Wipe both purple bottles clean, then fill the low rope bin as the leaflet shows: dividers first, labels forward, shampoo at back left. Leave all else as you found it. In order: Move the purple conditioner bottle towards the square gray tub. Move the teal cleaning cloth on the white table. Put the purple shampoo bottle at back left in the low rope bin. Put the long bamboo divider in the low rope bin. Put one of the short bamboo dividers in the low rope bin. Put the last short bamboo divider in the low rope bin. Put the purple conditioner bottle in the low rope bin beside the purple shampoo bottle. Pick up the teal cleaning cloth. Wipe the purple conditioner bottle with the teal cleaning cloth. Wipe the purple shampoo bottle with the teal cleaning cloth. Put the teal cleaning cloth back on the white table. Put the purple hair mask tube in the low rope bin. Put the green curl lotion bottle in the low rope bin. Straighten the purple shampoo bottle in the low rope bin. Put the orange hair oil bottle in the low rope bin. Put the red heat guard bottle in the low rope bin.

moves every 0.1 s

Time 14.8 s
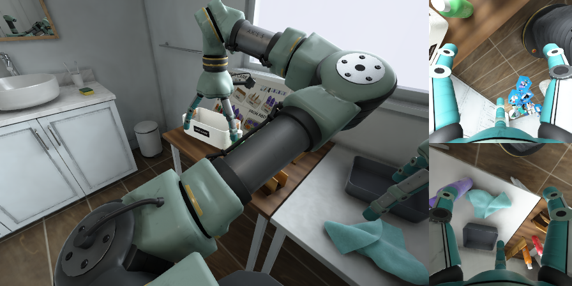C535 R579564293500600500442500582142t500418647i571541647m429541647e601518227 L495562362500600500558500418142t500582647i571459647m429459647e542522313 E555535

R500499498 L500499499
R500497499 L499497498
R499494499e500496501 L499493498e501496500
R499488499e500491501 L499488498e501490500
R499482498e501485501 L499482499e501484500
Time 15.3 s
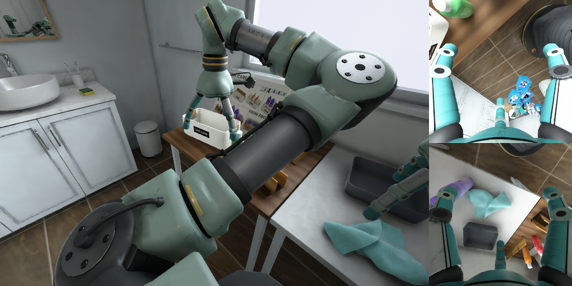C535 R579564293500600500442500582142t500418647i571541647m429541647e600517227 L495562362500600500558500418142t500582647i571459647m429459647e541522313 E555535

R499477498e500480501 L500477499e501479500
R500473498e499475501 L500472499e500475499
R500469499e498473501 L500469498e499472498
R500471499e499475501 L499471498e500474499
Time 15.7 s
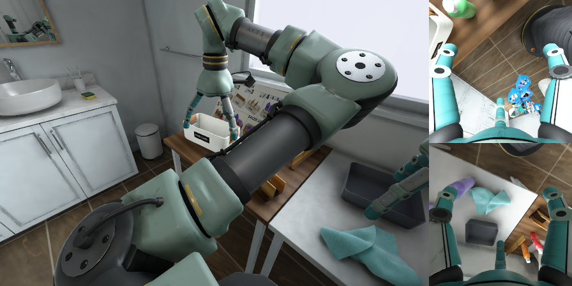C535 R579563293500600500442500582142t500418647i571541647m429541647e600517227 L495561362500600500558500418142t500582647i571459647m429459647e541521313 E555535

R499472498e499475501 L499472498e500475499
R499475498e500477501 L499475499e501477500
R499475498e500477501 L500474499e501477500
R499474499e500476501 L500474499e501476500
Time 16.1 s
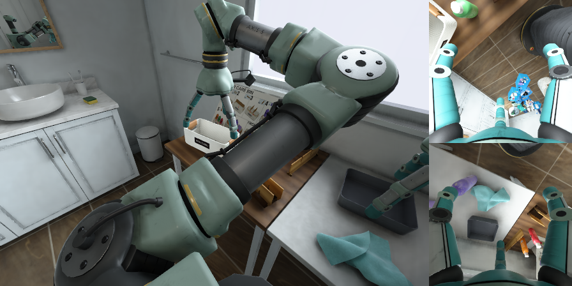C535 R579563293500600500442500582142t500418647i571541647m429541647e600516227 L495560362500600500558500418142t500582647i571459647m429459647e541521313 E555535

R500473499e500475501 L500473498e501475499
R500472498e500475501 L499472498e501475499
R499474498e500476501 L499473498e501476500
R499473498e500476501 L499473498e501476500
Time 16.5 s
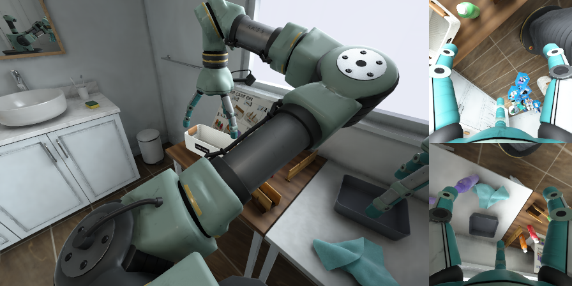C535 R579563293500600500442500582142t500418647i571541647m429541647e600516227 L495560362500600500558500418142t500582647i571459647m429459647e541521312 E555535

R499473498e500476501 L499473499e501475500
R500473499e500475501 L499473499e501475499
R500474498e500476501 L500473499e501475499
R500476498e501477501 L500475498e501477499
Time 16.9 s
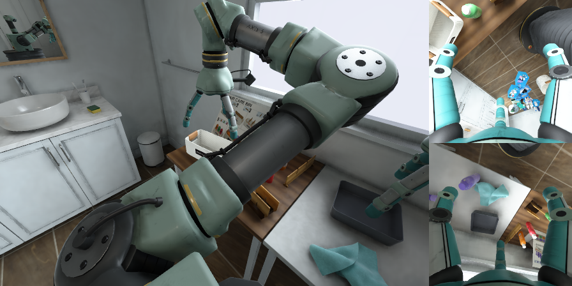C535 R579563293500600500442500582142t500418647i571541647m429541647e600516227 L495560362500600500558500418142t500582647i571459647m429459647e541520313 E555535

R499475498e500477501 L500475498e501477499
R499475498e500478502 L499476498e501478500
R499475499e500478502 L499475498e501478500
R499475499e500477502 L499474498e501477500
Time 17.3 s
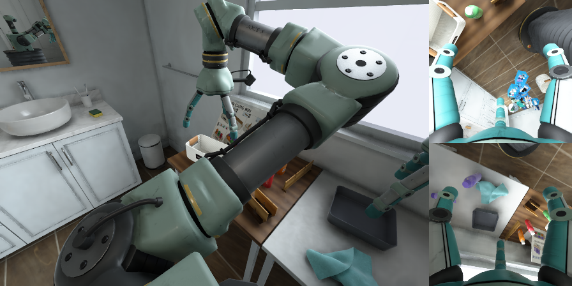C535 R579563293500600500442500582142t500418647i571541647m429541647e600516227 L495560362500600500558500418142t500582647i571459647m429459647e541521312 E555535

R499475499e500476501 L499474498e501476500
R500476498e501478501 L499476499e502478500
R499481498e503481501 L499481498e503481501
R500487498 L500487498
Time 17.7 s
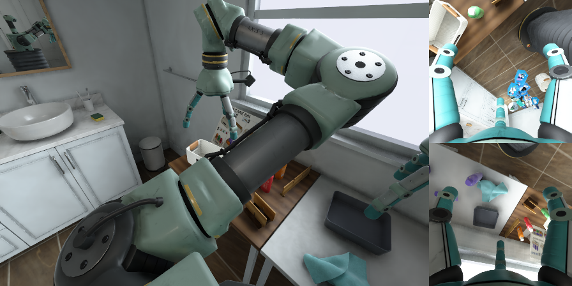C535 R579563293500600500442500582142t500418647i571541647m429541647e600517227 L495561362500600500558500418142t500582647i571459647m429459647e541521313 E555535

hold
R500498498
hold
hold
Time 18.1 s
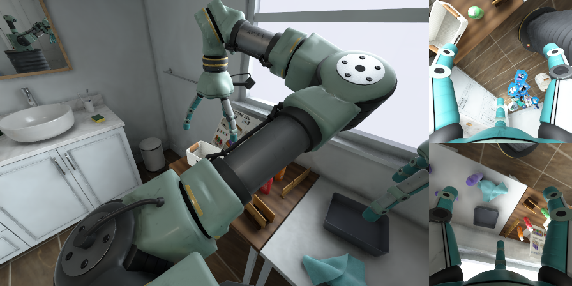C535 R579564293500600500442500582142t500418647i571541647m429541647e600517227 L495562362500600500558500418142t500582647i571459647m429459647e541522313 E555535

hold
hold
E498500
E483503
E456509
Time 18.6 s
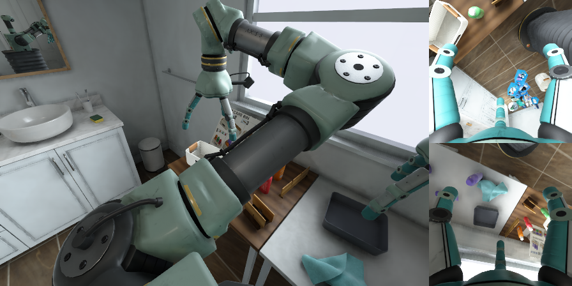C535 R578564295500600500441500581142t500418647i571541647m429541647e600517229 L493561362500600500559500419142t500582647i571459647m429459647e540522313 E554535

E422515
E391521
E369525
E361527
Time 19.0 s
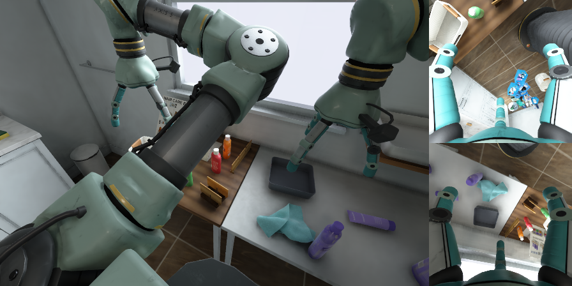C540 R545562322500600500414500551142t500418647i571541647m429541647e591515271 L441560351500600500586500449142t500582647i571459647m429459647e503520324 E531539

E368526
L500498498 E388522
E419515
hold
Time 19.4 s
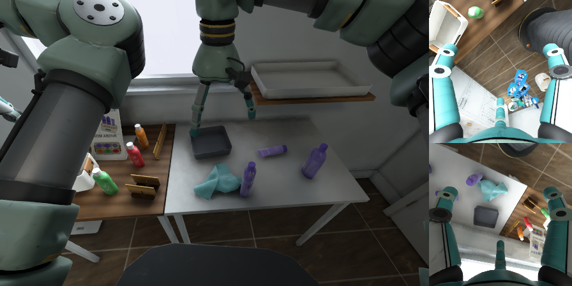C545 R492560335500600500400500502142t500418647i571541647m429541647e558513313 L387557309500600500600500498142t500582647i571459647m429459647e454518317 E501545

hold
hold
hold
hold
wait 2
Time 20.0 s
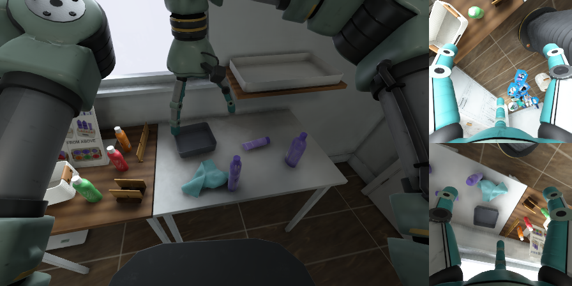C546 R485560335500600500400500495142t500418647i571541647m429541647e552513317 L382557301500600500600500505142t500582647i571459647m429459647e448517314 E497546

R511518505500494500500t500507500i494497500m506497500
R522537512500487500500t500512500i490494500m510494500
R530552518500483500500t500511500i490494500m510494500
R532554519500482501500t500509499i491495499m509495499
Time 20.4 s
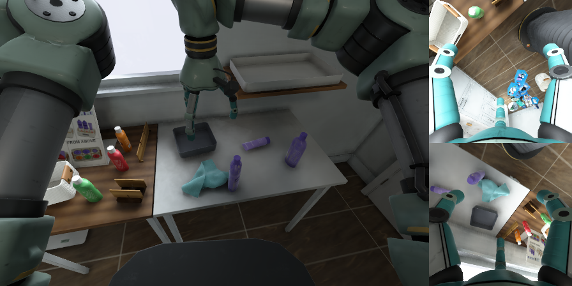C546 R490571339500600500401500483125t500429647i561535647m439535647e558520320 L382557301500600500600500505142t500582647i571459647m429459647e448518314 E497546

R531554519500482501500t500506500i491495500m509495500
R531554518501482500500t500505500i490494500m510494500
R530554517501482500500t500505500i490494500m510494500
R530554517501482500500t500507500i490494500m510494500
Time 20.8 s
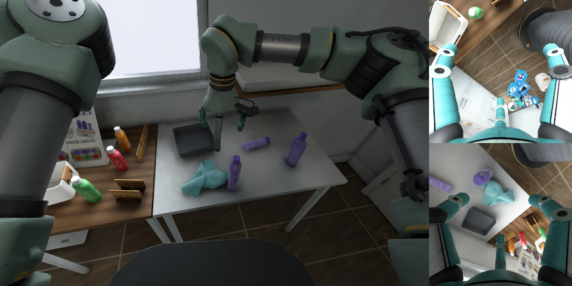C546 R501591346500600500408500461103t500437647i550529647m450529647e568532322 L382557301500600500600500505142t500582647i571459647m429459647e448517313 E497546

R530554517500482500500t500508500i490494500m510494500
R530554518500482500500t500508500i490494500m510494500
R530554519500482500500t500508500i490494500m510494500
R529551517501483500500t500509500i490494500m510494500
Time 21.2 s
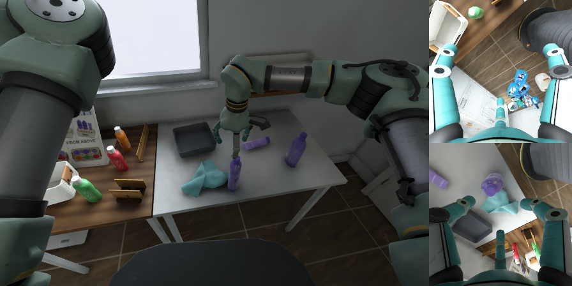C546 R512611353500600499419499441078t500447647i538522647m462522647e575544322 L382557301500600500600500505142t500582647i571459647m429459647e448517314 E497546

R520534511501488500500t500509500i489494500m511494500
R510516504t500511500i490494500m510494500
Rt500512500i495497500m505497500
Rt500512500i497498500m503498500
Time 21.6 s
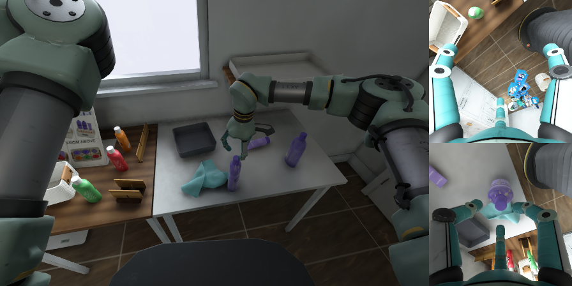C546 R516620356500600500426500433052t500460647i527515647m473515647e578549322 L382557301500600500600500505142t500582647i571459647m429459647e447517313 E497546

Rt500506500i498499500m502499500
Rt500506498i489494496m510494496
Rt500504500i499500500m501500500
R500498499t500505499i495497498m505497498
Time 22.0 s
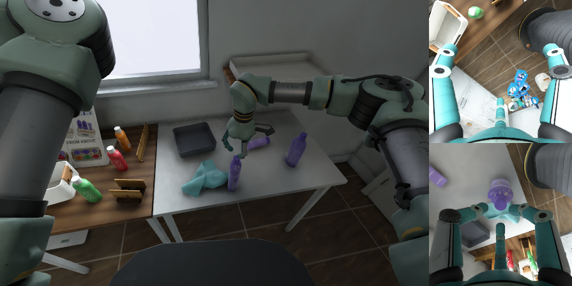C546 R517620356500600500426500433036t500469646i520512645m479512645e578549322 L382557301500600500600500505142t500582647i571459647m429459647e448517314 E497546

R500497498t500510497i491495496m510494496
Rt500501500i504502501m497502501
hold
Rt500496502
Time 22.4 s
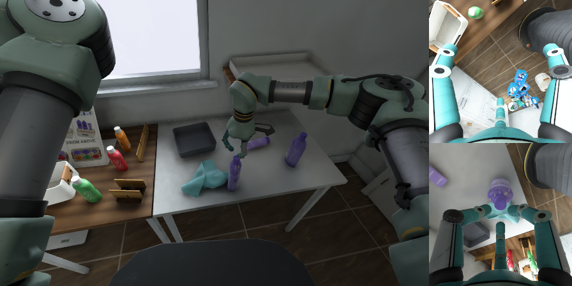C546 R516619356500600500426500433035t500473646i522512646m479512646e578549322 L382557301500600500600500505142t500582647i571459647m429459647e448517313 E497546

hold
hold
R501509499
R501519499
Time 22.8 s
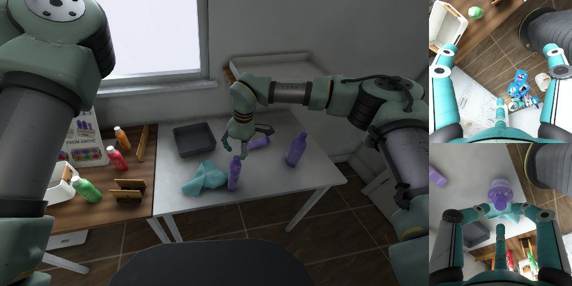C546 R517621356500600500426500433041t500471646i525514647m476514647e578549322 L382557301500600500600500505142t500582647i571459647m429459647e448517314 E497546

R501526499
R500525499500501500500
R500524499
R500520499
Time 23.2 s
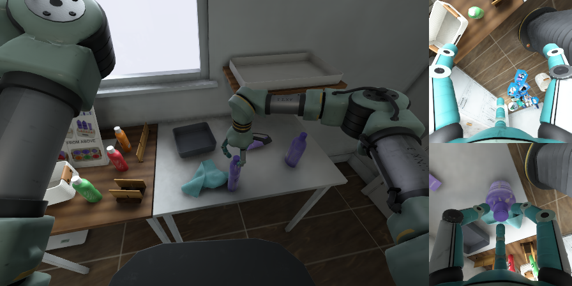C546 R517631356500600500425500434041t500471646i525514647m476514647e577555322 L382557301500600500600500505142t500582647i571459647m429459647e448517313 E497546

R500513498
R500505498
hold
hold
Rt500504500i496498500m503498500
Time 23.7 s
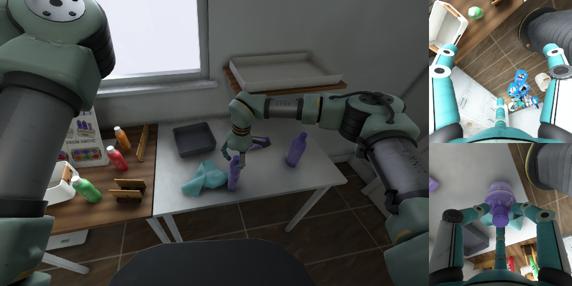C546 R517633356500600500425500434041t500471646i525514647m476514647e577558322 L382557301500600500600500505142t500582647i571459647m429459647e448517313 E497546

Rm504498500
Rt500505500i496498500m504497500
Rt500504500i496498500m504497500
Rt500504500i496498500m504498500
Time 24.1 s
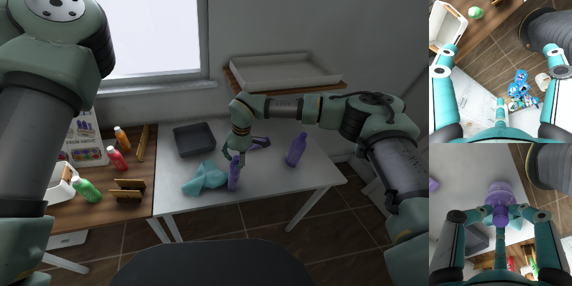C546 R517633356500600500425500434031t500477646i521512647m480511647e577558322 L382557301500600500600500505142t500582647i571459647m429459647e448517313 E497546

Rt500504500i496497500m504498500
Rt500504500i496497500m504498500
Rt500505500i496497500m501500500
Rt500505498i493496497m507496497
Rt500514493i481489489m519489489
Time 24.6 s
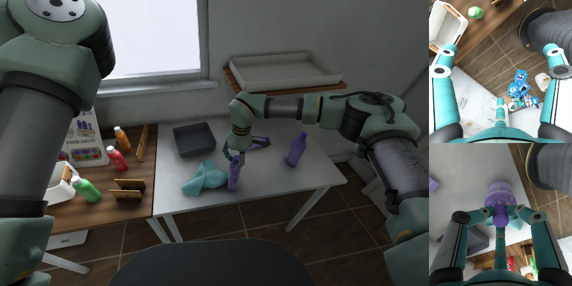C546 R517633356500600500425500434024t500481647i517510647m482510647e577558322 L382557301500600500600500505142t500582647i571459647m429459647e448517314 E497546

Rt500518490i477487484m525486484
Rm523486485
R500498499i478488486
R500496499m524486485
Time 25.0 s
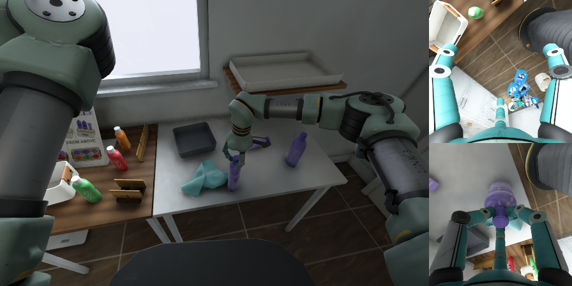C546 R517633356500600500425500434021t500482646i516509646m483510646e577558322 L382557301500600500600500505142t500582647i571459647m429459647e448517313 E497546

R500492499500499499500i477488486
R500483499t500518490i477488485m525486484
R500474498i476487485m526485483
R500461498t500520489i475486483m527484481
